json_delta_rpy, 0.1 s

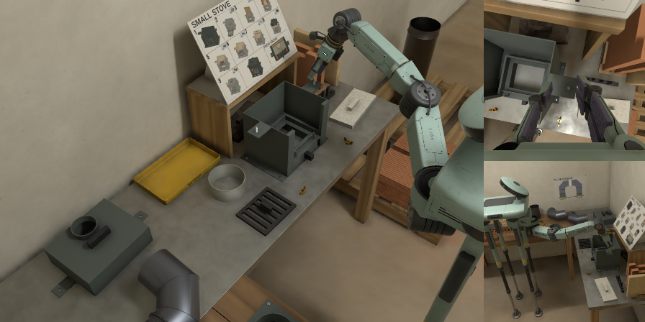R 844 -372 266, 37 8 -92, 19 -98 -1, 42. Base. Camera 67 883 1266, 48 -52 -71, -76 -65 -4

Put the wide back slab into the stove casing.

{"arm": {"position": {"x": 6.7, "y": -7.4, "z": -1.8}, "rotation": {"roll": 0.3, "pitch": -0.5, "yaw": -3.0}}}
